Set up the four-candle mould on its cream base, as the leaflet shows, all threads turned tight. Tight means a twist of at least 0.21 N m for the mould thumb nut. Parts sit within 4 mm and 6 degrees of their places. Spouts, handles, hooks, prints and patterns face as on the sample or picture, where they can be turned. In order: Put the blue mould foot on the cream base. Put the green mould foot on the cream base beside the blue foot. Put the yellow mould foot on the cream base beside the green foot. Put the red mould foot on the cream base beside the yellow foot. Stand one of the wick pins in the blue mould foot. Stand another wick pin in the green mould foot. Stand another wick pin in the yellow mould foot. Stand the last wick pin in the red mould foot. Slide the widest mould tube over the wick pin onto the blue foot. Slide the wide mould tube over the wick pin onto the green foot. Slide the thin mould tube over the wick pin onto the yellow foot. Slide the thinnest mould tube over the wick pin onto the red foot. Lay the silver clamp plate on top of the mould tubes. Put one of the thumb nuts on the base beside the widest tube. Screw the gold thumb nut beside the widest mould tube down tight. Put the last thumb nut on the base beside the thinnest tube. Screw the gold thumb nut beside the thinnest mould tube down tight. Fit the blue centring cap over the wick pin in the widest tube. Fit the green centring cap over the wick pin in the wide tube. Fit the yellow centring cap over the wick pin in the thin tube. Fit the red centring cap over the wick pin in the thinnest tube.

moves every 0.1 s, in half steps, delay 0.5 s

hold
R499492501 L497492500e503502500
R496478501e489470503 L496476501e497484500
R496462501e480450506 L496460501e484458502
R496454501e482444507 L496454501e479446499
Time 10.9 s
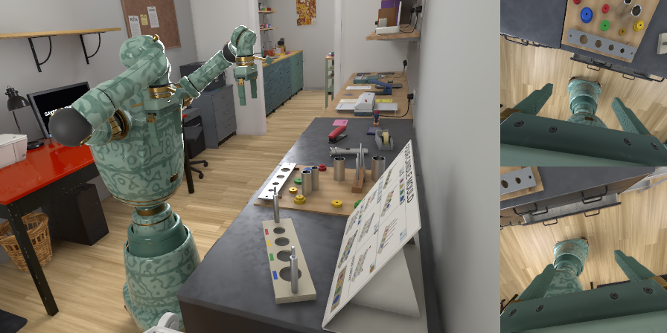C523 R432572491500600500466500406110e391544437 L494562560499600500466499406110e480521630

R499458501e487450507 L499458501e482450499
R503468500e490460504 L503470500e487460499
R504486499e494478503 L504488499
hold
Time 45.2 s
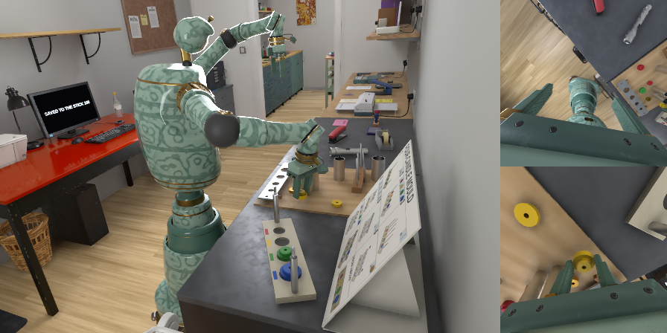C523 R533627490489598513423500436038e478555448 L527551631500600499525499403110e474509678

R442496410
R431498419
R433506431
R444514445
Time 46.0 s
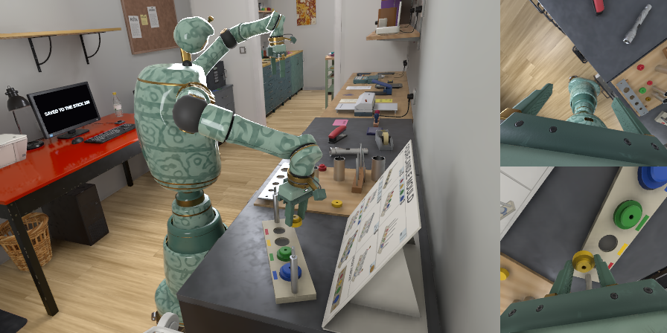C523 R518627446489599513423500436038e458541444 L527551631500600499525499403110e474509678

hold
hold
hold
R499506501
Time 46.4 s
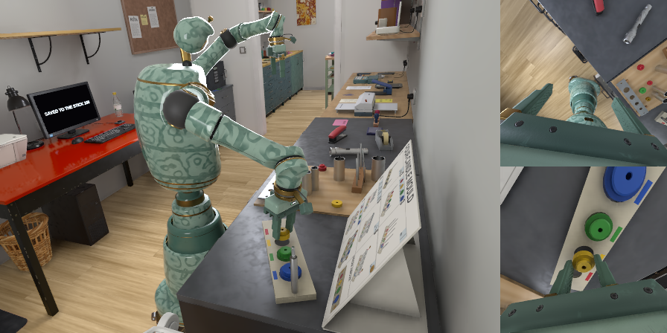C523 R513631440489598513423500436038e457540444 L527551631500600499525499403110e474509678

R499512501
R499512501
R499512501
R499512501
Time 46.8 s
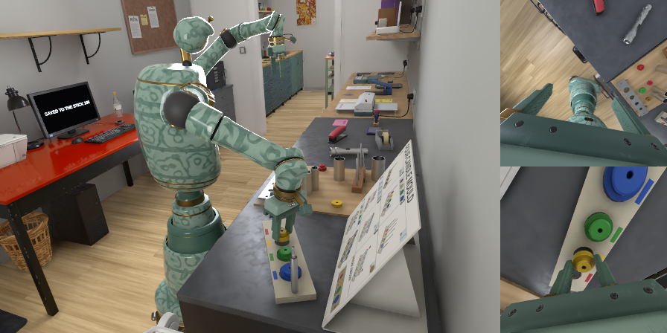C523 R513631440489599513423500436038e457540444 L527551631500600499525499403110e474509678

R497510500
R499506501
hold
hold
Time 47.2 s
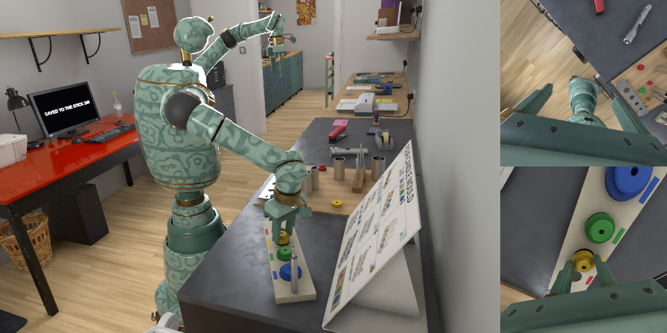C523 R513634440489599513423500436038e458541444 L527551631500600499525499403110e474509678

R500502503501500501512
hold
hold
hold
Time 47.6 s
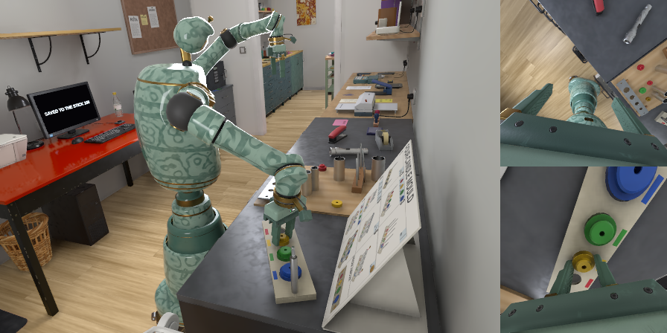C523 R512635440489599513423500436038e458541444 L527551631500600499525499403110e474509678

hold
hold
R504474504
R511450517
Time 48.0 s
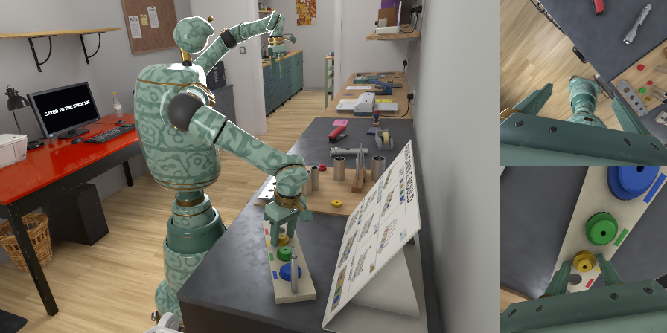C523 R512635440488598513423499436050e459542444 L527551631500600499525499403110e474509678

R530454546500502500500e500498500
R552470576500504500500e523518500
R565478588500504500500
R563482590500504500500
R559482594501506499500
R558480596
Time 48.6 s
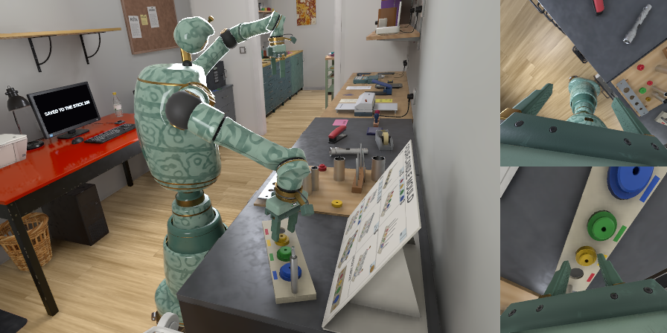C523 R514630442488598513423500436050e457540444 L527551631500600499525499403110e474509678

R556480594500504500500
R555482596500504500500
R553482597500504500500
R551480597501506499500
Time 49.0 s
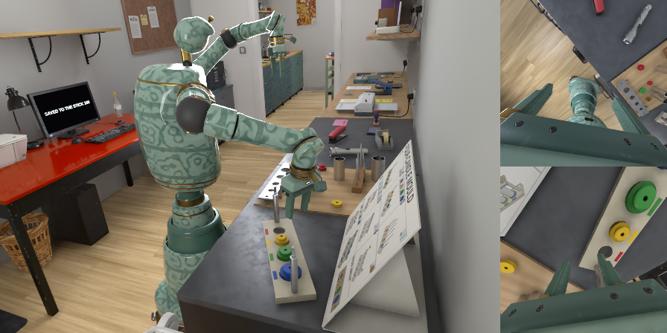C523 R528624462489598513421499439050e467546445 L527551631500600499525499403110e474509678

R546480598501506499500
R545480600500504500500
R542480603500504500500e571522550
R536480603500504497500
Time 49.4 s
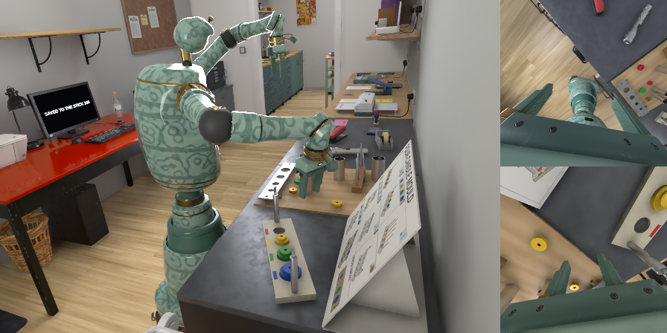C523 R540619483489598514419499441050e481556449 L527551631500600499525499403110e474509678

R529480604500504497500
R525480606500504500500
R521480607500504500500
R520482609501504499500
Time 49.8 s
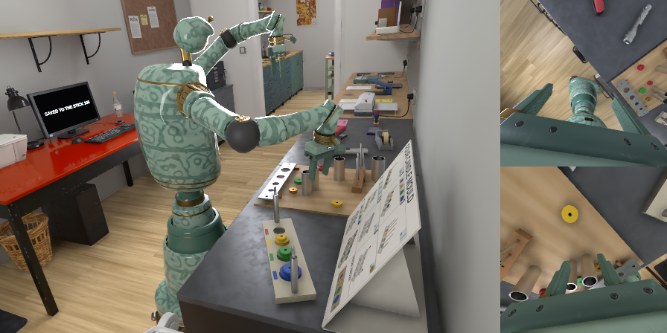C523 R549615502489598514417499444050e493563456 L527551631500600499525499403110e474509678

R517486609501504499500
R517496606501504499500
R515526593501504499500
R512558576501504499500
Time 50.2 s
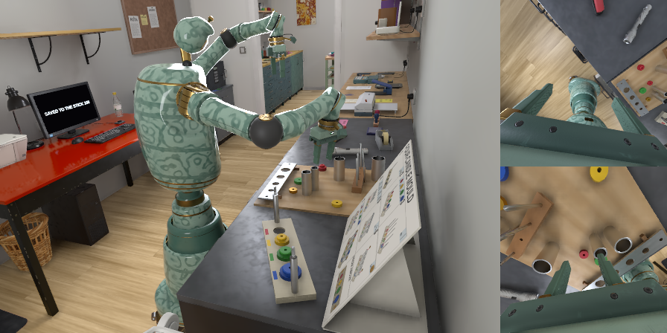C523 R556611525490599514416499446050e508565469 L527551631500600499525499403110e474509678

R506582542e503552540
R502586516e492556520
R499564501
R497536497
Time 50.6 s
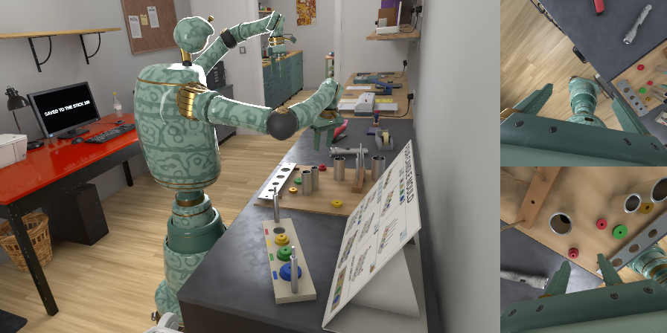C523 R560608549491598514414499449050e519565486 L527551631500600499525499403110e474508678

R499514499
R499504499
hold
hold
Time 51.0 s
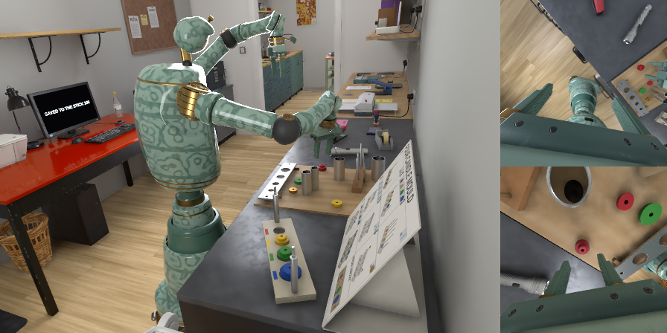C523 R562624560491598515413499450050e521574496 L527551631500600499525499403110e474508678

hold
R500512500
R501524499
R500526497
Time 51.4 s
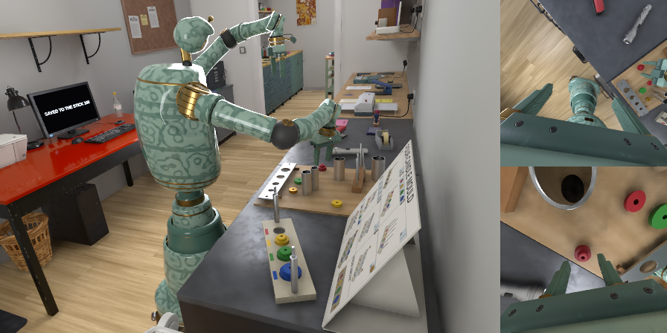C523 R562629560491598515413500450050e520577496 L527551631500600499525499403110e474508678

R500524497
R499514499
hold
hold
R500500500500500500460
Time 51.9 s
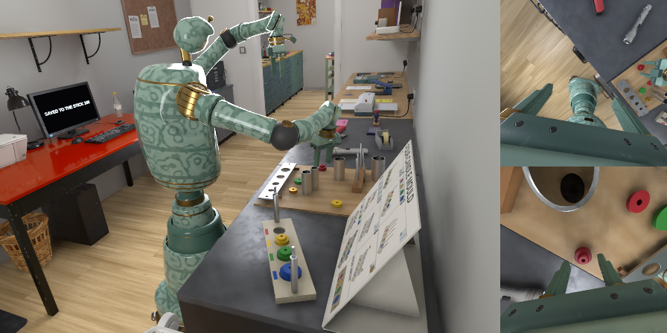C523 R563632560491598515413500450050e520579496 L527551631500600499525499403110e474509678

R500500500500500500460
R499498501500500500467
hold
hold
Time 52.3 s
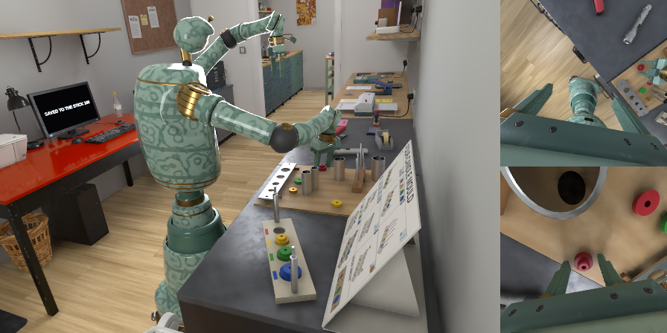C523 R562635560491598515413500450050e520580496 L527551631500600499525499403110e474508678

hold
R499480499
R499456499
R500430497
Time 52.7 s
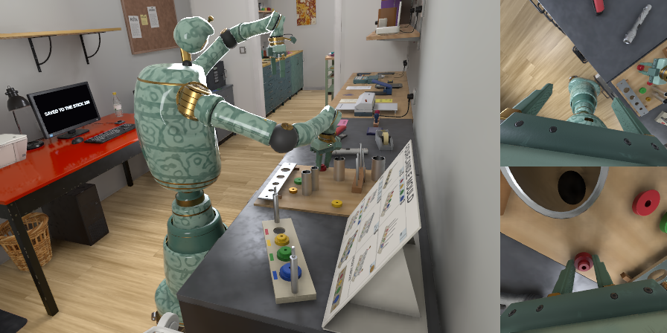C523 R563635560491598515413500450032e520580496 L527551631500600499525499403110e474508678

R500414492
R501412467
R501424439
R500454414
R500484397
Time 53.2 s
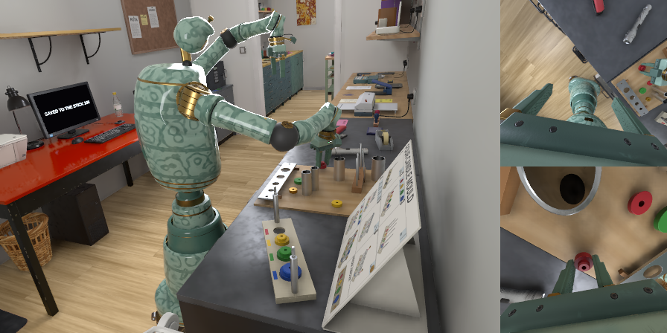C523 R562628560492598515413500450032e521576495 L527551631500600499525499403110e474508678

R499504390
R496512387499500501500e455506437
R490514390
R485516390
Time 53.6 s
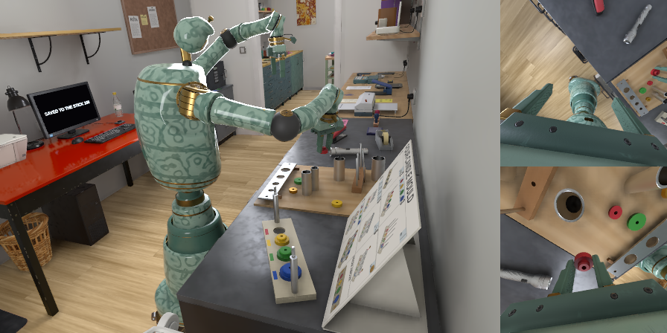C523 R563612553492598515413501450032e520568489 L527551631500600499525499403110e474509678

R479514393
R473514393
R466514397
R458516400
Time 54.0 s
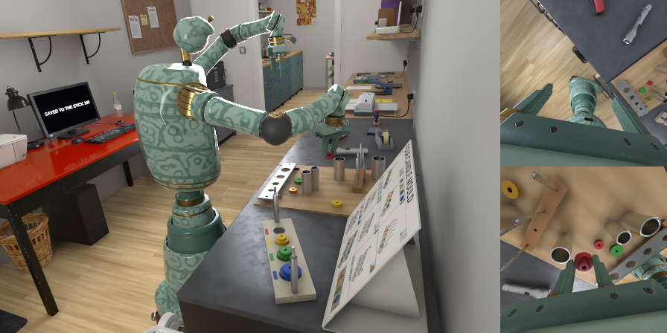C523 R562612526491598515413500450032e509567471 L527551631500600499525499403110e474509678

R447516403
R440514407
R431512416
R423512422
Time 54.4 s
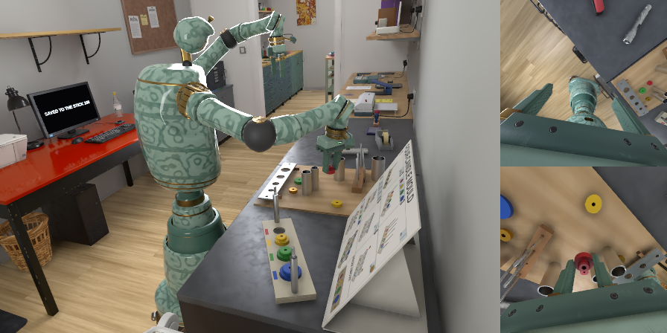C523 R558615505491598515413500450032e500565461 L527551631500600499525499403110e474509678

R416512429
R412514433
R412512433
R413514434
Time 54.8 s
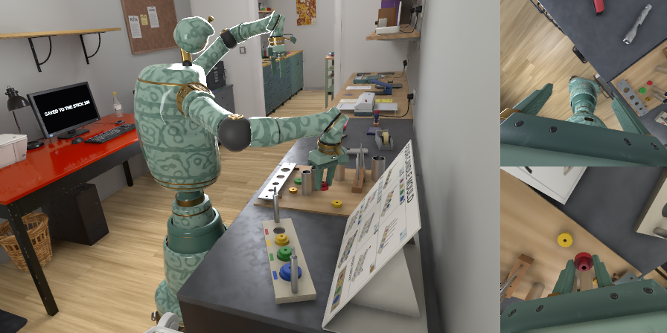C523 R546620482492598515413500450032e480556449 L527551631500600499525499403110e474509678

R420520441e445466499
R433524451e458482500
R461526471
R486522489
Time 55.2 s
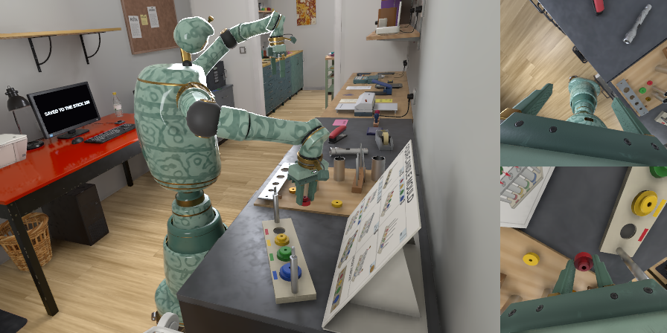C523 R528623466492599515413500451032e463542445 L527551631500600499525499403110e474509678

R499512499
hold
hold
hold
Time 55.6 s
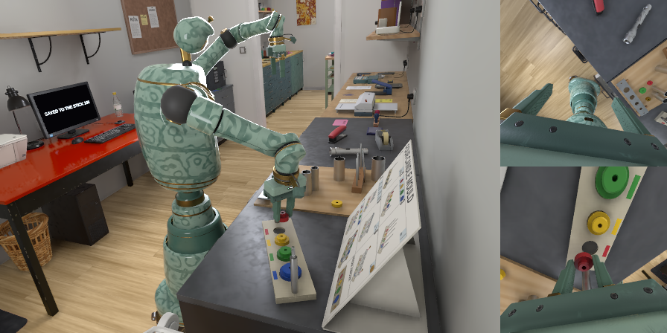C523 R512628454492598515413500451032e454536445 L527551631500600499525499403110e474509678

hold
R500506500
R500512500
R499514499
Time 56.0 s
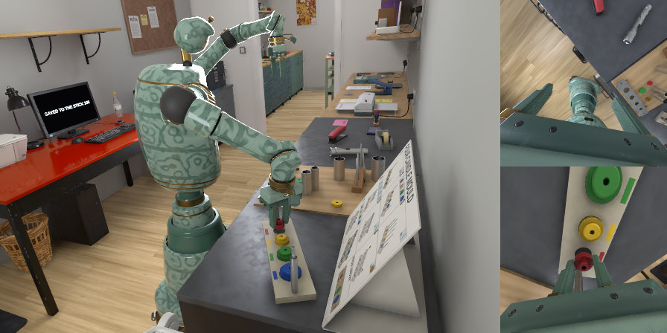C523 R511630454491599515413500451032e455537445 L527551631500600499525499403110e474509678

R499514499
R500512500
R500512500
hold
hold
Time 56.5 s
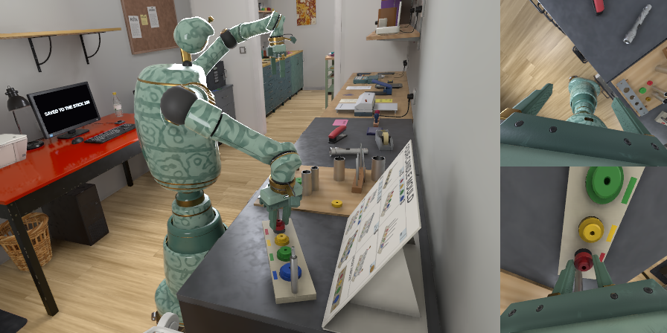C523 R511632454491598515413500451032e455538445 L527551631500600499525499403110e474509678

R500500500500500500511
hold
hold
hold
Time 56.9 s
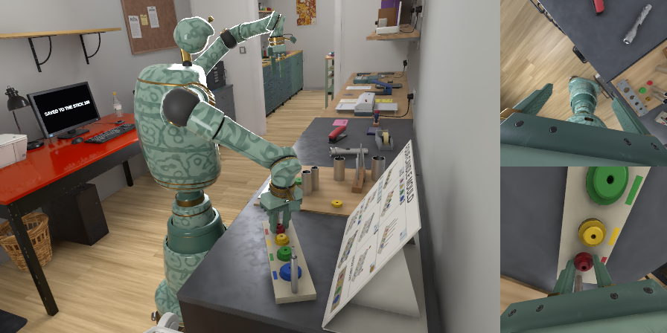C523 R511635454491598515413500451032e457539445 L527551631500600499525499403110e474509678

hold
hold
R504474504500498500500
R511450511500494500500
